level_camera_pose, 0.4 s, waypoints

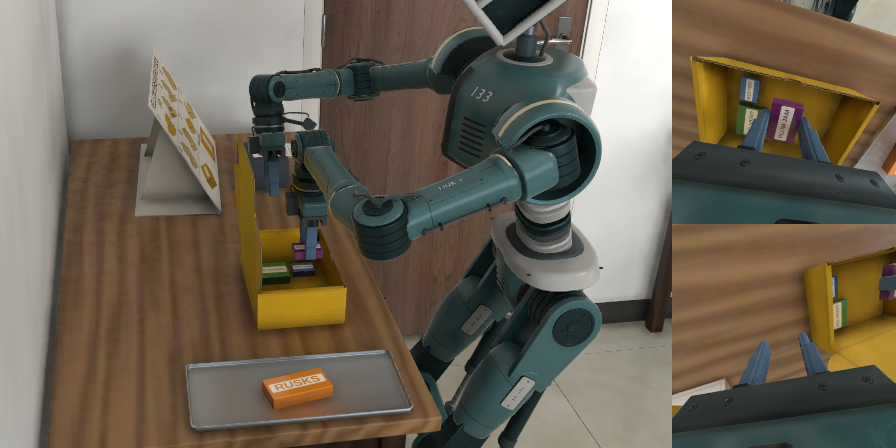R -97 854 1819, 7 95 -29, 21 -30 -93, 40. L -15 876 1609, 0 100 0, 21 0 -98, 39. Base. Camera 976, 2 46 89, 100 -4 0
R476714705507595471521470407040 L496719652500600500521500402039 B500500500

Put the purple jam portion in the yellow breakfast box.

L496734653500600501522501402037
